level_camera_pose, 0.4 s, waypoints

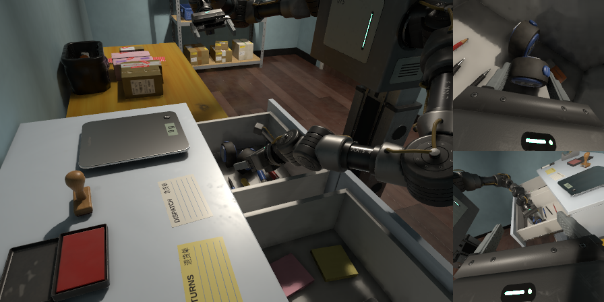R -28 250 1022, 31 27 -91, -95 13 -28, 110. L 77 556 737, -52 64 56, 73 0 68, 71. Camera 602, 1 58 82, 100 -2 0
R493562506531527409405513472110 L519639434448564556573500568071

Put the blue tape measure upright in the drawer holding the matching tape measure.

L519639434448564556573500568086
